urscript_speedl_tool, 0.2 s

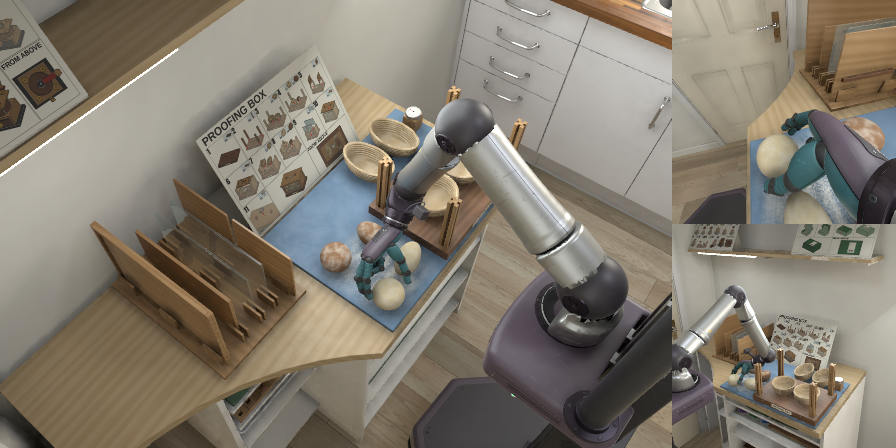R 105 1229 682, 24 76 -60, -93 0 -37, 82, tips 14 -2 124, 24 95 126, 7 96 126, -10 40 65, -22 39 60. Base. Camera 1283, -1 82 57, 100 1 0

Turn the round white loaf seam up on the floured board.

speedl(in_tool([-0.013, 0.002, 0.037, 0.00, 0.00, 0.00]), a=5)
rq_move(37)
set_thumb([0.000, 0.000, 0.000])
set_index([0.000, 0.000, 0.000])
set_middle([0.000, 0.000, 0.000])
set_ring([0.000, 0.000, 0.000])
set_little([0.000, 0.000, 0.000])
set_base([0.000, 0.000, 0.00])
